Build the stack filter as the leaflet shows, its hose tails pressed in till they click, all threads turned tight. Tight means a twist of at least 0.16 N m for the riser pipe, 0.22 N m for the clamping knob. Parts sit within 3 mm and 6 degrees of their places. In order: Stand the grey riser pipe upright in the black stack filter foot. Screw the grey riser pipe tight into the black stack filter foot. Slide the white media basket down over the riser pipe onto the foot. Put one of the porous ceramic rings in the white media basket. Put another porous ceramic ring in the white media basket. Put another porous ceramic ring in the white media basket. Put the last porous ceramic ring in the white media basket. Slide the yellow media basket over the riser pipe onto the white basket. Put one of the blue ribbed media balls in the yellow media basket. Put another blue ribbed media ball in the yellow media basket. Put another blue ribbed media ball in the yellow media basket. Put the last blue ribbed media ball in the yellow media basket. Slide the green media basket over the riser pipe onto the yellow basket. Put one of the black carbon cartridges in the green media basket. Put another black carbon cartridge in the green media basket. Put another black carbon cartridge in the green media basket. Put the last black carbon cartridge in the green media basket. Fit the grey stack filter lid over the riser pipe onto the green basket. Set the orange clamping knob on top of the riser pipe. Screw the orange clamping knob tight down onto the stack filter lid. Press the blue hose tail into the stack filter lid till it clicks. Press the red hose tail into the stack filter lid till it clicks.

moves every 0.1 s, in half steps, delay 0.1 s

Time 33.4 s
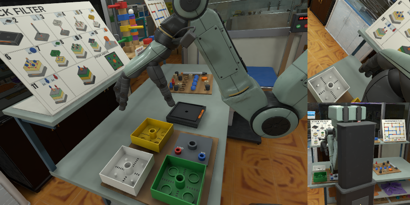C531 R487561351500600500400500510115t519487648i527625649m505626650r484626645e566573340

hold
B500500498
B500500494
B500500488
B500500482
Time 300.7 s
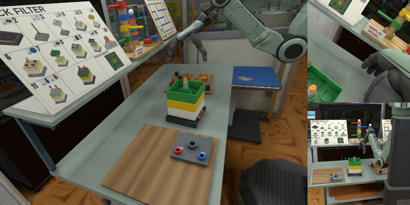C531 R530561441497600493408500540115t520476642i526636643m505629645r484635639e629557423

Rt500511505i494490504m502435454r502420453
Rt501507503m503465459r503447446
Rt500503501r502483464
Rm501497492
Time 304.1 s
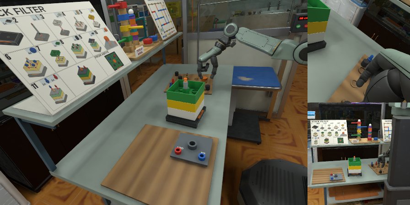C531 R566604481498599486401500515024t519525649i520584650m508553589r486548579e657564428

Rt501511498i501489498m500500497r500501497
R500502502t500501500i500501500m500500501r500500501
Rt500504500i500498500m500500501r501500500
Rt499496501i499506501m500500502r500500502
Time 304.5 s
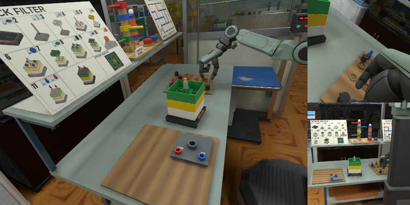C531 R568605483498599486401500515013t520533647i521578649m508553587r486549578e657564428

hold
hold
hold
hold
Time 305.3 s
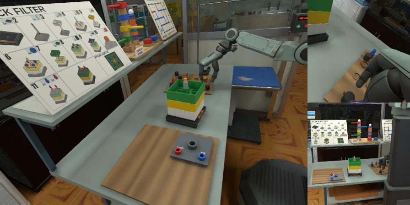C531 R567610480498599486401500515015t520532648i521580649m508553588r487549579e658564426

R499532494i499502501r500500501
R500526498
R500514500t500499500
hold
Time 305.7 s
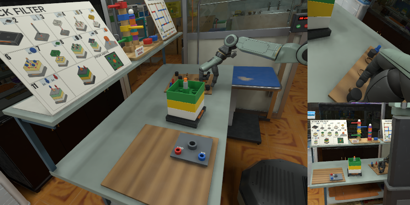C531 R567616480498599486401500515018t519530648i520583650m508552590r487549580e658564425

hold
Rt500503500i501495500
Rt500504500i501494500
Rt500504500i501494500
Rt500504500i501494500
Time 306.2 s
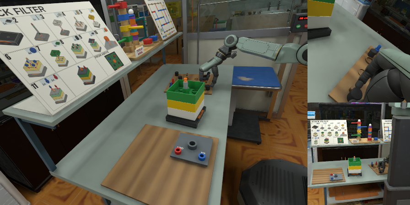C531 R567616480498599486401500515013t520533648i521578650m508552590r487549580e658564425

Rt500500501i500497500
Rt500502500i500496499m500500499r500500499
Rt501507498i501493497m500499496r500500496
hold
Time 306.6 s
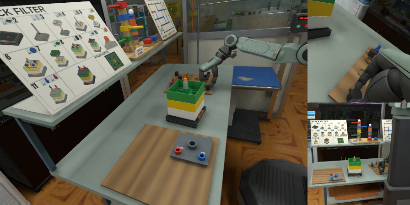C531 R567616480498599486401500515012t519533649i521575650m508553589r487549579e658564425

Rt501510498i501492498m500500496r500500496
Rm500500496r500500497
Rm500500496r500500497
Rt500508498i501491498m500500496r500501497
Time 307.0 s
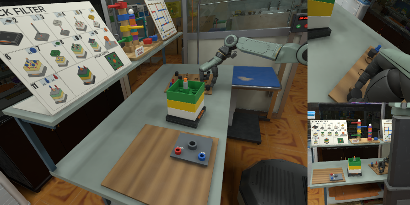C531 R567616480498599486401500515010t520534649i521575650m508552584r487549574e658564425

hold
R500490500m500500496r500501497
R500474500
R498456498t501508498m500500496r500501497
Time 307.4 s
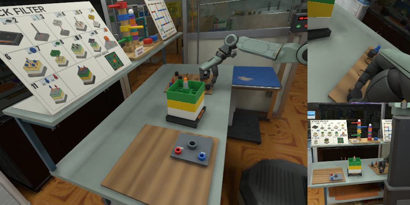C531 R567614480498599486401500515011t519534649i521575650m508552579r487550571e658564425

R494440493500498500500
R489432484502496500500m500501498r500501498
R478432474502494498500
R466436462502490498500
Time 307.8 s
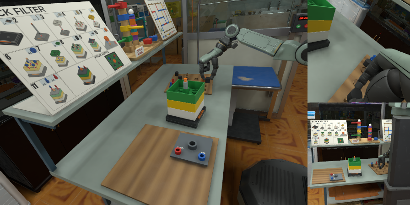C531 R565601477498599487401500513011t519534649i521575650m508553576r486551568e657564426

R453442449502488500500
R447450440504486499500
R444454434504484499500
R441456432504484501500
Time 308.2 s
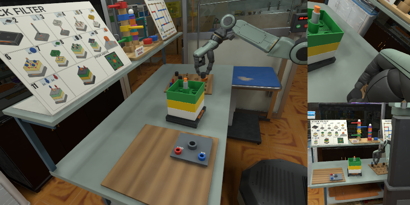C531 R555589466500600490400501504011t519534649i521575650m508553576r486551568e652563428

R441458432504484501500
R441458431504484501500
R441456431504484501500
R441456433504484501500
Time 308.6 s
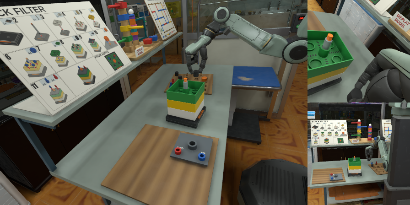C531 R540578449501600495400500490011t519534649i521575650m508553576r486551568e639560428

R441456432504486501500
R442462434504486501500
R446476438502486502500
R457496448502488502500
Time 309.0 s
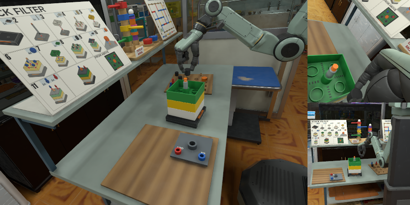C531 R529571437501600498402501481011t519534649i521575650m508553576r486551568e630557427

R468520464502490502500
R481538477
R489548488500498502500
R497546495
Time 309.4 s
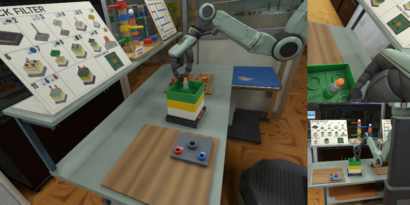C531 R522576429501600500403501475011t519534649i521575650m508553576r486551568e625555425

R500536500t502508498i501492498m500501500r500501500
R500520502
R500508502
R500500500
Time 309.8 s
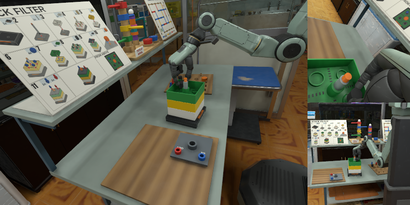C531 R522583429501600500403501474011t520534648i521575650m508554576r486552568e628556424

hold
hold
R500506502
R503514504
R502516502
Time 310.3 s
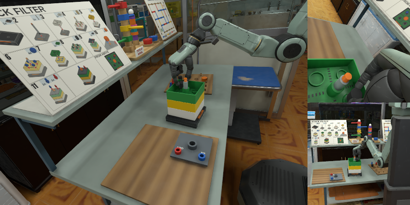C531 R522583429500600500403501475011t520534648i521575650m508554576r486552568e628557424

R502512500
R502508498
hold
R500500500
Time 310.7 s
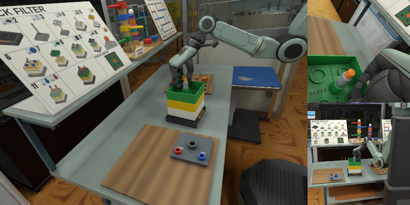C531 R522586429500600500403501475011t520534648i521575650m508554576r486552568e629557424

hold
Rt501506499i501494499
Rt500502500i500498500
Rt500499500i500500499
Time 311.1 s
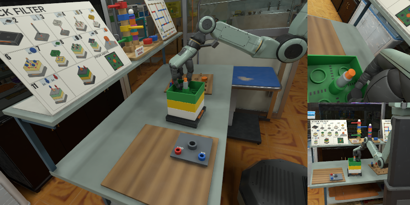C531 R522586429500600500403501475012t520534648i521575650m508554576r486552568e629557424

Ri500500499
Rt500499500i500501500
Rt500499500i500501500
Rt500497500i499503500
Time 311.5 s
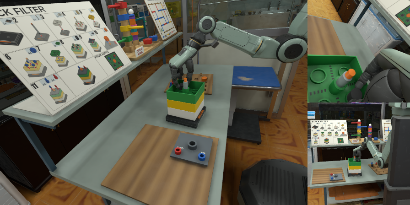C531 R522586429500600500403501475014t520532649i521577650m508554576r486552568e629557424

hold
Ri499504500m500500502r500499503
Rt500501500m500501505r500497507
Rm500498509r500497508
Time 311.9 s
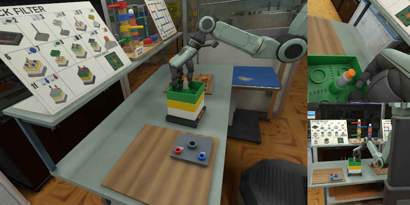C531 R522586429500600500403501475019t519529649i520581650m508554577r487551569e629557424

R500496498r500498507
R500488498m499500503r500499505
R500474500m499500503
R501464504t500499500i500501500r500500502
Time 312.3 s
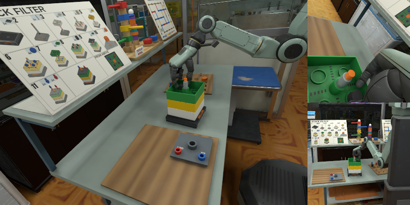C531 R522585429500600500403501475017t520531649i520582650m508552584r487548577e629557424

R499458515502498502500t500498500i500502500m500500503
R498460529504498501500m500500503
R496478552507498503500
R496500570509496502500m500500502
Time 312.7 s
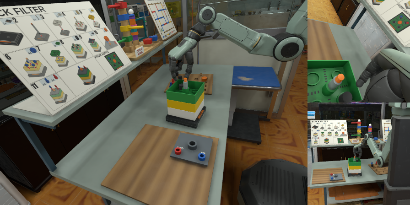C531 R522576432499600502403500474020t519529649i520584650m508552587r487548579e626555425

R495518585511496504500
R496526591513496503500
R497530593513496503500
R497530593513496505500
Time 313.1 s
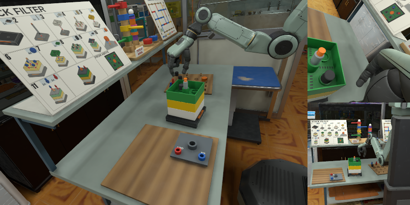C531 R521579450497599510404500471020t519529649i520584650m508552589r487548579e625554431

R496532591515496505500
R494530591515496505500
R494530591513496505500
R496534589513496505500
